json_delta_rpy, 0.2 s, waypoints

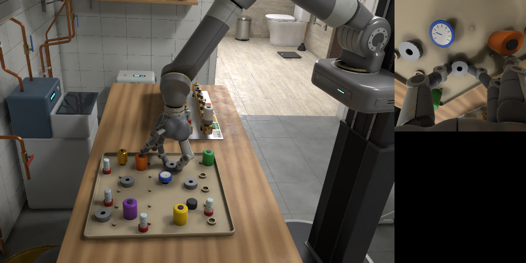R 650 -23 28, 1 -1 -100, 60 -80 1, 33, tips 0 -31 175, 30 106 171, 0 26 178, -30 104 172. Base. Camera 891 944 677, -28 -84 -47, -96 28 6

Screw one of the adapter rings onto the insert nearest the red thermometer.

{"arm": {"position": {"x": 0.1, "y": 0.0, "z": 3.9}, "rotation": {"roll": -0.1, "pitch": -0.1, "yaw": -0.1}, "grip": 0.12, "thumb": {"thumb_x": 0.0, "thumb_y": 12.0, "thumb_z": -3.4}, "index": {"index_x": 0.0, "index_y": 1.3, "index_z": -0.6}, "middle": {"middle_x": 0.0, "middle_y": -17.4, "middle_z": -5.3}, "ring": {"ring_x": 0.0, "ring_y": -2.6, "ring_z": 0.7}}}
